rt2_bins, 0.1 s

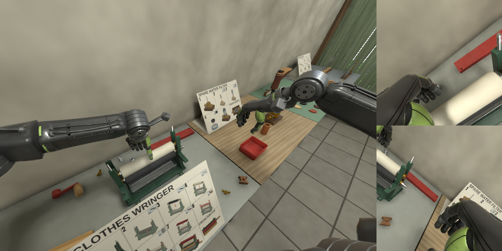R 433 -341 335, 0 0 -100, 91 41 0, 35, tips 15 22 124, 21 72 125, 4 72 125, -13 73 122, -28 75 109. L 512 58 216, -15 -7 -99, -91 -37 17, 70, tips 15 -4 124, 21 -89 125, 4 -89 125, -13 -90 122, -28 -91 108. Base. Head -14 40. Camera 106 -23 670, 75 -19 -64, -25 -97 0

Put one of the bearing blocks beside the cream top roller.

0 128 128 128 128 128 128 162 128 128 128 128 128 128 128 128 128 128 128 128 128 128 128 128 128 129 128 128 128 68 128 128 128 128 128 128 128 128 128 128 128 128 128 128 128 128 128 128 128 128
